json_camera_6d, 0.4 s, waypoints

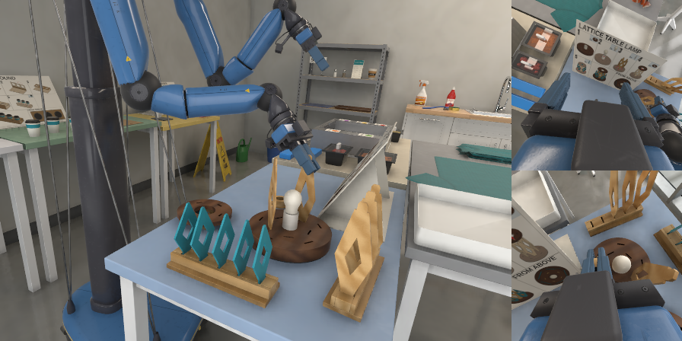R 139 -6 767, 47 84 -25, -70 18 -70, 8. L 223 -344 1014, 58 81 10, -23 29 -93, 94. Camera 409, 7 -95 -31
{"right": {"position": [0.139, -0.006, 0.767], "rotation": [0.543, -0.504, -0.672, -0.695, 0.180, -0.696], "gripper": 0.008}, "left": {"position": [0.223, -0.344, 1.014], "rotation": [0.778, -0.520, -0.353, -0.231, 0.286, -0.930], "gripper": 0.094}}

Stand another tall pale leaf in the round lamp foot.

{"right": {"position": [0.139, -0.005, 0.767], "rotation": [0.538, -0.503, -0.676, -0.701, 0.178, -0.690], "gripper": 0.023}, "left": {"position": [0.223, -0.344, 1.014], "rotation": [0.778, -0.520, -0.353, -0.231, 0.286, -0.930], "gripper": 0.094}}
